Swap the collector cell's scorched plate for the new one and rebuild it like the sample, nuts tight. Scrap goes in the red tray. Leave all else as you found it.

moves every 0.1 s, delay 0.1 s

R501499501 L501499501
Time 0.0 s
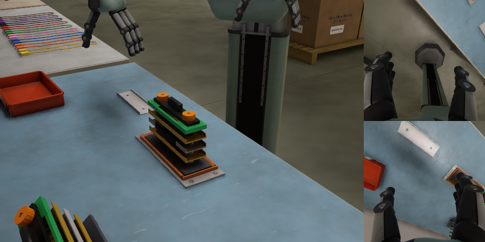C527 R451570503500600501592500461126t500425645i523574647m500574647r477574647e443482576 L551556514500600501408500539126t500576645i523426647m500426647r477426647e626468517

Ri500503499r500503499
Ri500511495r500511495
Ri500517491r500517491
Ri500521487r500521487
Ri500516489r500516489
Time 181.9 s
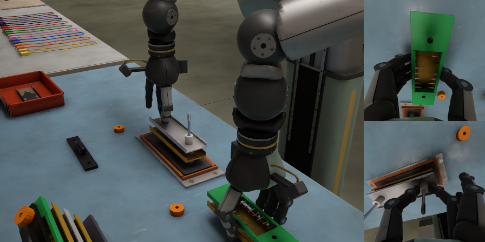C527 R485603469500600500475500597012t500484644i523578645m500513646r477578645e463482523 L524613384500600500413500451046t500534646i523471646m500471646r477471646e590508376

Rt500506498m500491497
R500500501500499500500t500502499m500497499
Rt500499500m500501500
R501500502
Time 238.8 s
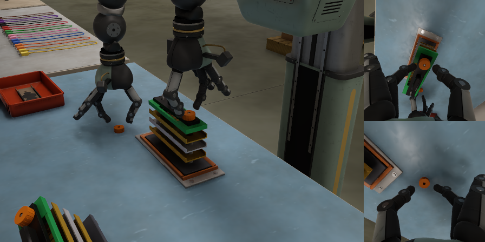C527 R455613486500600500401500510039t500470645i523601631m500527646r477602629e451491544 L500586442500600500440500420033t500526645i523402633m500476646r477400632e548482395

L501505501500447500500i500496496e497510497
L500503501500467501500
L501501500500488501500
L501499501i500494494
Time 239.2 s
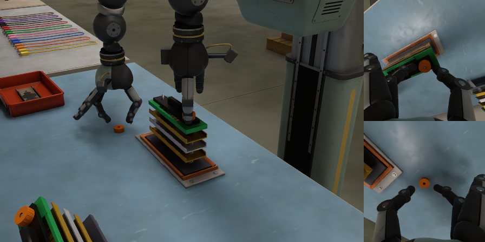C527 R455613486500600500401500510039t500470645i523601631m500527646r477602629e451491544 L500588442500600500497500400033t500526645i523402633m500476646r477400632e547486394

hold
Lt500499500i500495496m500501500r500497497
L501499500500501500500t500496500m500505500
hold
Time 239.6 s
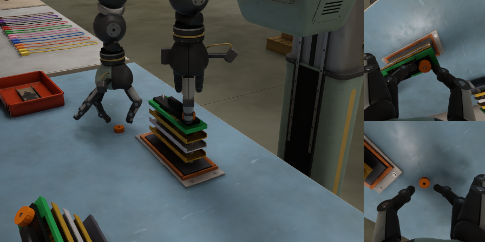C527 R455613486500600500401500510039t500470645i523601631m500527646r477602629e451491544 L500588443500600500497500400032t500526645i523399631m500476646r477401632e547486394

L501499501500501499500t500496500m500505500
L501499501t500496500m500505500
Lt500498500m500502500
L501499501500501501500t500495498i500501501m500508497r500497498
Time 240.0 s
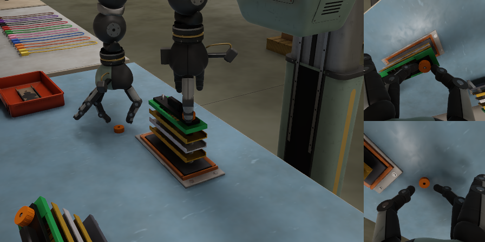C527 R455613486500600500401500510039t500470645i523601631m500527646r477602629e451491544 L500588442501600500496500400024t500523645i523397629m500481647r477401632e547486394

L501499501500507501500t500489496i500504504m500517493r500501500
L501499500500517500500t500484494i500507506m500524489r500504503
L501499500500534500500i500507506m500522490r500506505
L501499501499549500500i500506505m500523490r500506505e498493504
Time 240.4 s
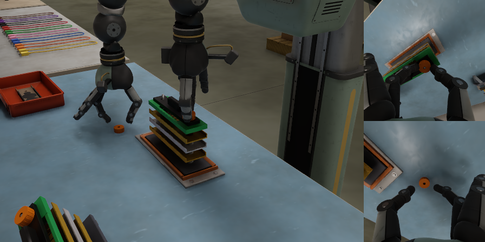C527 R455613486500600500401500510039t500470645i523601631m500527646r477602629e451491544 L500588442500600500477500403021t500520644i523402633m500482646r477403634e547486394

L501499501499556500500i500507505r500507505
L501499501500557500500i500506504e499492505
L501499500500558500500r500505503
L501498500500558500500i500505503r500505503
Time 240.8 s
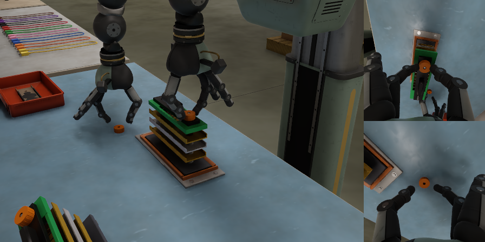C527 R455613486500600500401500510039t500470645i523601631m500527646r477602629e451491544 L500588442500600500413500452020t500520644i523410639m500483646r477410639e547483395

L501498501499559500500i500505503r500505503e498492506
L501499501499558500500i500505503r500505503
L501499501500558500500
L500498500500558500500i500503502r500503501e499492505
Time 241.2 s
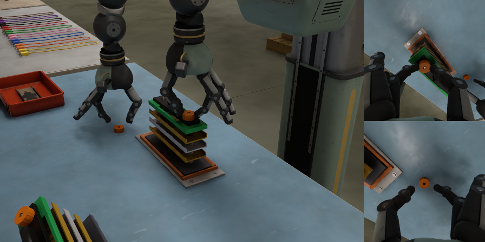C527 R455613486500600500401500510039t500470645i523601631m500527646r477602629e451491544 L500588442500600500407500537020t500520644i523415642m500483646r477416643e547480397

L501498500500558500500
L501499501500558500500
L500499501499557500500i500500499r500503501e498491507
L500498501499559500500i500499499r500504502
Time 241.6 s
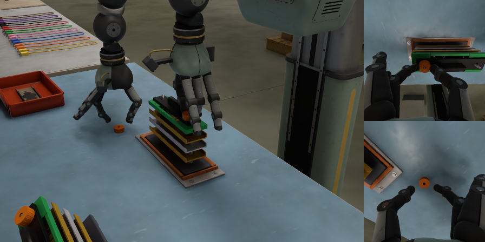C527 R455613486500600500401500510039t500470645i523601631m500527646r477602629e451491544 L500588442500600500469500595020t500520644i523417644m500483646r477418643e547477399

L501498501500558500500i500500499
L501499501500557500500i500503501e499492507
L501498501500558500500
L501498501499554500500i500504502
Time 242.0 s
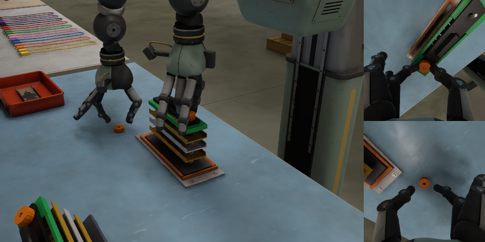C527 R455613486500600500401500510039t500470645i523601631m500527646r477602629e451491544 L500588442500600500554500584020t500520644i523419643m500483646r477422645e547472402

L501498501500533500500
L501498501500512500500
hold
hold
